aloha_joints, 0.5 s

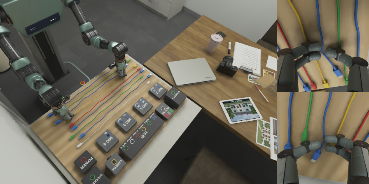R joints 43 4 73 3 -116 -22, 611 -269 20, 0 0 -100, 94 35 0, 7, tips 0 -13 129, 12 11 130, -12 11 130. L joints 43 -7 72 -6 -114 -16, 609 185 12, 0 0 -100, -95 32 0, 7, tips 0 13 129, 12 -11 130, -12 -11 131. Torso joints 558. Base. Camera 1156 -358 1006, -30 44 -84, 74 66 8
[0.742, -0.118, 1.259, -0.097, -1.998, -0.284, 0.05, 0.000, 0.013, 0.129, 0.012, -0.011, 0.130, -0.012, -0.011, 0.131, 0.757, 0.067, 1.266, 0.049, -2.019, -0.379, 0.05, 0.000, -0.013, 0.129, 0.012, 0.011, 0.130, -0.012, 0.011, 0.130, 0.558, 0.000, 0.000, 0.000]

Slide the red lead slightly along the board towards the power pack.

[0.675, -0.118, 1.439, -0.100, -1.981, -0.283, 0.18, 0.000, 0.021, 0.129, 0.012, -0.020, 0.130, -0.012, -0.021, 0.131, 0.673, 0.065, 1.469, 0.047, -1.984, -0.364, 0.14, 0.000, -0.018, 0.130, 0.012, 0.017, 0.131, -0.012, 0.017, 0.131, 0.558, 0.000, 0.000, 0.000]
